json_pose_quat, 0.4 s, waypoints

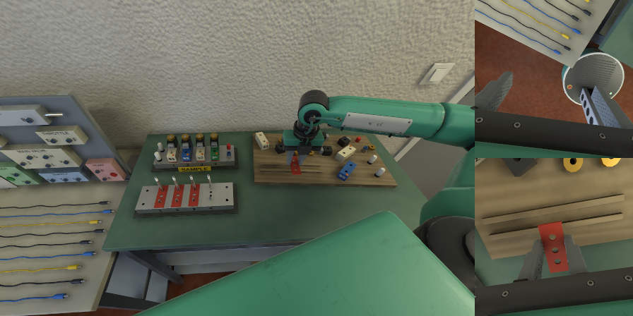R 440 -350 84, 0 -1 -100, -36 -93 1, 29. L 382 448 290, 0 0 -100, 0 -100 0, 110. Base. Head -20 49. Camera 126 -27 561, 62 -23 -75, -34 -94 0
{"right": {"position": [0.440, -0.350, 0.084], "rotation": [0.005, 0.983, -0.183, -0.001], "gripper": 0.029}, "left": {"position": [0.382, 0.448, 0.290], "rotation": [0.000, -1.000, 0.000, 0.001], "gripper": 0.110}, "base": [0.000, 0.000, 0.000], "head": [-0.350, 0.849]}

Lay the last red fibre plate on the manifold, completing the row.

{"right": {"position": [0.445, -0.203, 0.118], "rotation": [0.003, 0.987, -0.163, -0.001], "gripper": 0.019}, "left": {"position": [0.383, 0.448, 0.290]}}
